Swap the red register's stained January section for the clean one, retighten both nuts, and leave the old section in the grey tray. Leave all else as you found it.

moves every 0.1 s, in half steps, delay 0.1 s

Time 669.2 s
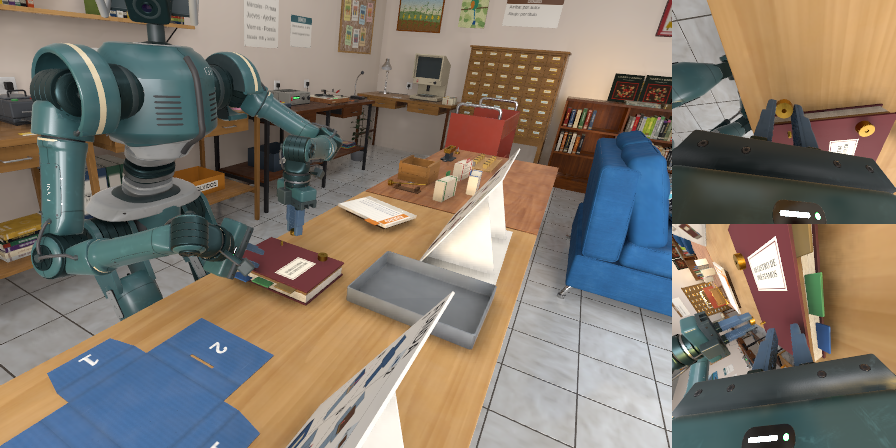C523 R462610450541557571472582450019e369603426 L477612490499600499564500423023e492568562

L502544504
L500534500
L500524500
L500514500
L500508500
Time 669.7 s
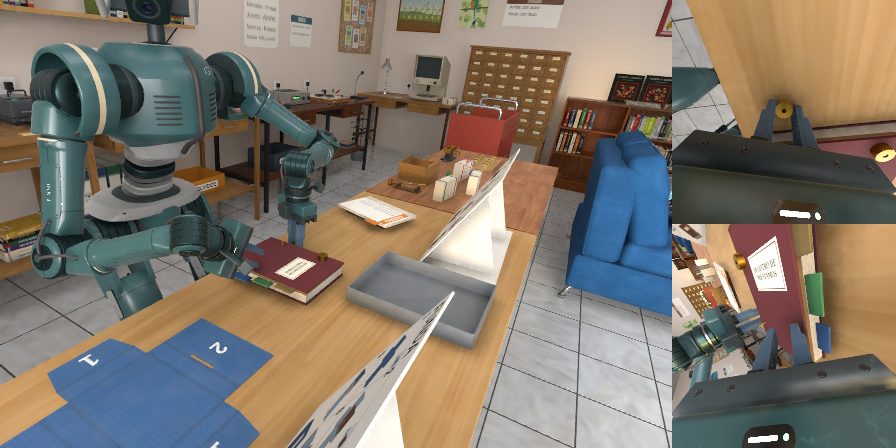C523 R462610450541557571472582450019e369603426 L477621490499600499564500423023e490571564

hold
L500502500500500500510
hold
hold
hold
hold
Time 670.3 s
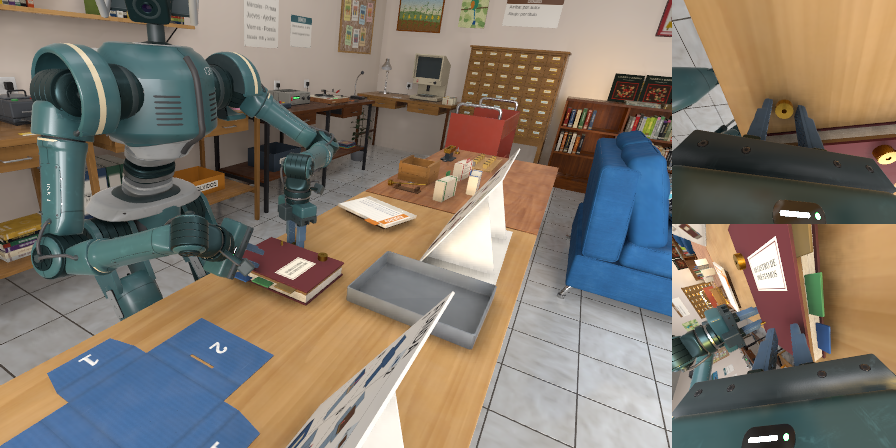C523 R462610450541557571472582450019e369603426 L477621491499600499564500423033e490571565

hold
L502494498500508500500
L502486498500518500503
L500476500500538500500
L500470500500558500500
L502466498500580500500
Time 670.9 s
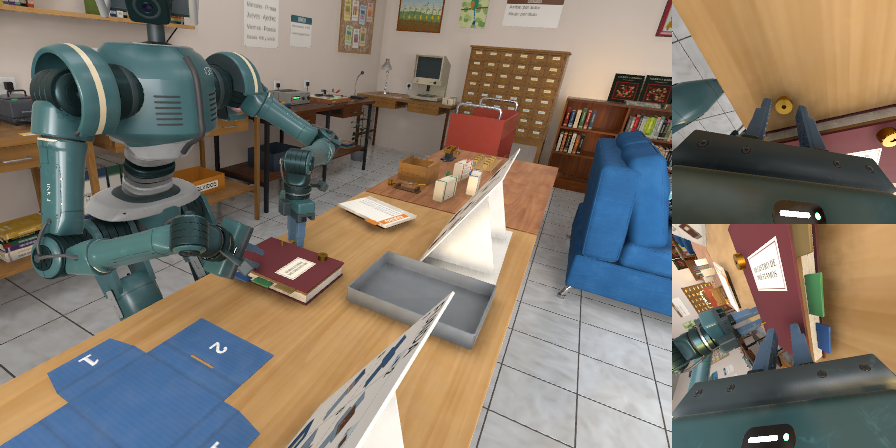C523 R462610450541557571472582450019e369603426 L477617490500600499547499412036e491569564

L500466500500594502500
L500466500500602502500
L502466498500602500500
L503470496500602500500
L505476493500600500500e515466490
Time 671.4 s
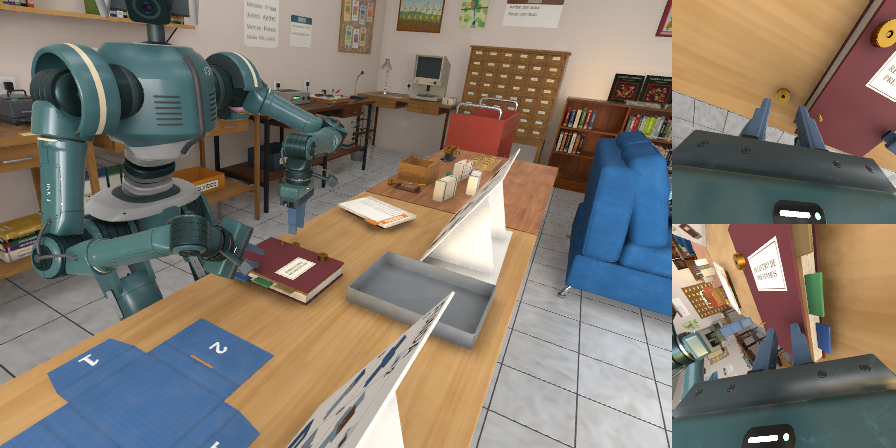C523 R462610450541557571472582450019e369603426 L478608490500600499460499408036e496561563

L510484487500598502500
L514488480500600502500
L517494474500602500500
L519498471500604500500
L519498471500604502500
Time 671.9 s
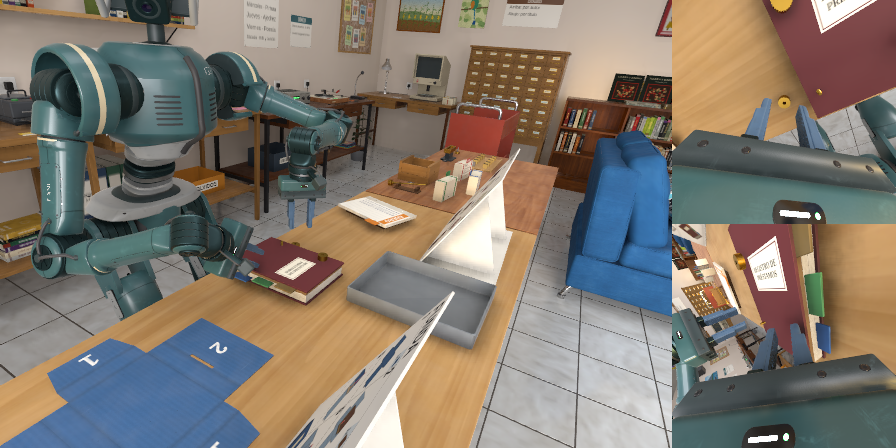C523 R462610450541557571472582450019e369603426 L481605485500600500403500477036e499554559

L521498471500604502500
L520498469498606500500
L518498469498606500500
L519498471500604500500
L521498471500604500500
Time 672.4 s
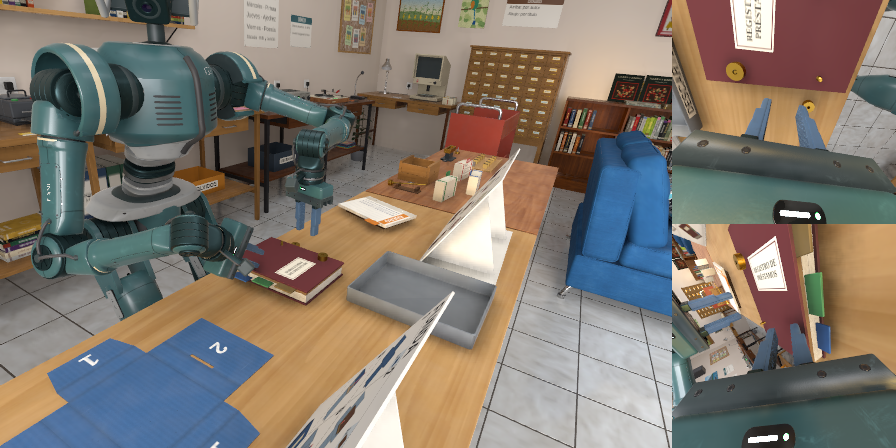C523 R462610450541557571472582450019e369603426 L486604478500600500426500567036e501549552

L520498469500606500500
L519498471500606502500
L519498471500604502500
L519498471498602500500
L521498471498604500500
